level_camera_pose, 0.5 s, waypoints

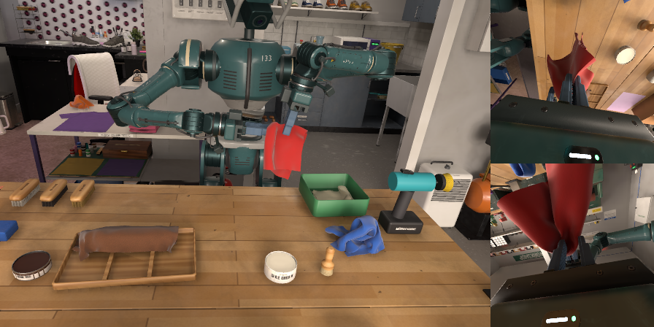R 80 319 911, 100 7 3, -3 0 100, 24. L 134 310 895, -21 98 0, 3 1 -100, 3. Base. Camera 604, 2 43 90, 100 -6 0
R520580478600507503497500600024 L533578474479598500503501400003 B500500500

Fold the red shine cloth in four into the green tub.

R519580477 L534577474479598500503501400005
